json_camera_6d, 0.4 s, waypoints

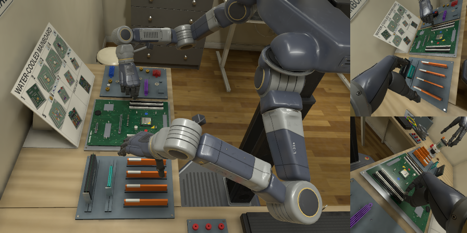R -169 -87 1116, -10 68 72, 34 71 -62, 0, tips 15 36 124, 16 59 125, 7 45 65, -10 42 58, -22 41 52. L -80 122 755, -10 69 72, 75 53 -40, 96, tips 15 12 123, 21 -106 124, 4 -106 125, -13 -107 122, -28 -104 102. Base. Camera 825, 10 -69 -72
{"right": {"position": [-0.169, -0.087, 1.116], "rotation": [0.935, -0.180, 0.305, 0.338, 0.708, -0.620], "gripper": 0.000, "thumb": [0.015, 0.036, 0.124], "index": [0.016, 0.059, 0.125], "middle": [0.007, 0.045, 0.065], "ring": [-0.010, 0.042, 0.058], "little": [-0.022, 0.041, 0.052]}, "left": {"position": [-0.080, 0.122, 0.755], "rotation": [0.657, -0.493, 0.570, 0.746, 0.530, -0.403], "gripper": 0.096, "thumb": [0.015, 0.012, 0.123], "index": [0.021, -0.106, 0.124], "middle": [0.004, -0.106, 0.125], "ring": [-0.013, -0.107, 0.122], "little": [-0.028, -0.104, 0.102]}, "base": [0.000, 0.000, 0.000]}

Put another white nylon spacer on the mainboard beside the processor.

{"right": {"position": [-0.154, -0.040, 1.086], "rotation": [0.914, -0.217, 0.343, 0.392, 0.690, -0.609], "gripper": 0.000, "thumb": [0.016, 0.043, 0.122], "index": [0.017, 0.052, 0.123], "middle": [0.006, 0.045, 0.065], "ring": [-0.010, 0.042, 0.057], "little": [-0.021, 0.041, 0.052]}, "left": {"position": [-0.080, 0.122, 0.755], "rotation": [0.658, -0.493, 0.569, 0.746, 0.529, -0.404], "gripper": 0.096, "thumb": [0.015, 0.012, 0.123], "index": [0.021, -0.106, 0.124], "middle": [0.004, -0.106, 0.125], "ring": [-0.013, -0.107, 0.122], "little": [-0.028, -0.104, 0.102]}, "base": [0.000, 0.000, 0.000]}
